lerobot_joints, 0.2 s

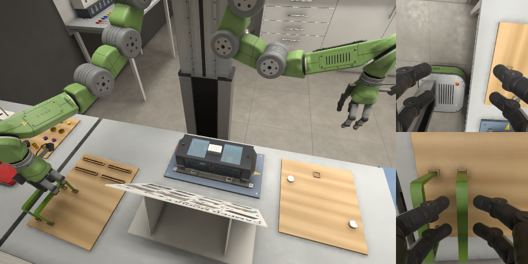R joints 17 36 20 43 138 122 34, 624 -360 122, 0 0 -100, 4 100 0, 26, tips 19 -21 147, 18 21 147, -18 21 147, -18 -21 147. L joints 80 -22 83 52 119 150 -139, 150 589 200, 0 0 -100, 100 5 0, 69, tips 18 43 147, 18 -42 146, -18 -42 147, -18 42 146. Torso joints 830. Base. Camera 825 262 776, -63 -23 -74, -27 96 -6
{"right_j1.pos": 16.7, "right_j2.pos": 36.0, "right_j3.pos": 19.5, "right_j4.pos": 43.1, "right_j5.pos": 137.9, "right_j6.pos": 121.8, "right_j7.pos": 33.8, "right_grip.pos": 21, "right_thumb_x.pos": 18.6, "right_thumb_y.pos": -21.2, "right_thumb_z.pos": 146.8, "right_index_x.pos": 18.4, "right_index_y.pos": 20.7, "right_index_z.pos": 146.5, "right_middle_x.pos": -18.4, "right_middle_y.pos": 20.7, "right_middle_z.pos": 146.7, "right_ring_x.pos": -18.4, "right_ring_y.pos": -20.6, "right_ring_z.pos": 146.6, "left_j1.pos": 80.3, "left_j2.pos": -22.0, "left_j3.pos": 83.4, "left_j4.pos": 52.3, "left_j5.pos": 118.7, "left_j6.pos": 149.8, "left_j7.pos": -139.0, "left_grip.pos": 55, "left_thumb_x.pos": 18.4, "left_thumb_y.pos": 42.6, "left_thumb_z.pos": 146.8, "left_index_x.pos": 18.4, "left_index_y.pos": -42.4, "left_index_z.pos": 146.4, "left_middle_x.pos": -18.4, "left_middle_y.pos": -42.3, "left_middle_z.pos": 147.0, "left_ring_x.pos": -18.4, "left_ring_y.pos": 42.4, "left_ring_z.pos": 146.4, "t1.pos": 830.3, "forward.pos": 0.0, "left.pos": 0.0, "turn_left.pos": 0.0}

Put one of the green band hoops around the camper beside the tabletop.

{"right_j1.pos": 16.7, "right_j2.pos": 37.0, "right_j3.pos": 17.6, "right_j4.pos": 42.1, "right_j5.pos": 139.4, "right_j6.pos": 119.6, "right_j7.pos": 35.0, "right_grip.pos": 14, "right_thumb_x.pos": 18.6, "right_thumb_y.pos": -16.2, "right_thumb_z.pos": 146.8, "right_index_x.pos": 18.4, "right_index_y.pos": 15.7, "right_index_z.pos": 146.5, "right_middle_x.pos": -18.4, "right_middle_y.pos": 15.8, "right_middle_z.pos": 146.8, "right_ring_x.pos": -18.4, "right_ring_y.pos": -15.6, "right_ring_z.pos": 146.6, "left_j1.pos": 80.3, "left_j2.pos": -22.0, "left_j3.pos": 83.4, "left_j4.pos": 52.3, "left_j5.pos": 118.7, "left_j6.pos": 149.8, "left_j7.pos": -139.0, "left_grip.pos": 55, "left_thumb_x.pos": 18.4, "left_thumb_y.pos": 42.8, "left_thumb_z.pos": 146.8, "left_index_x.pos": 18.4, "left_index_y.pos": -42.7, "left_index_z.pos": 146.4, "left_middle_x.pos": -18.4, "left_middle_y.pos": -42.6, "left_middle_z.pos": 147.0, "left_ring_x.pos": -18.4, "left_ring_y.pos": 42.7, "left_ring_z.pos": 146.4, "t1.pos": 830.4, "forward.pos": -0.1, "left.pos": -0.1, "turn_left.pos": 0.0}
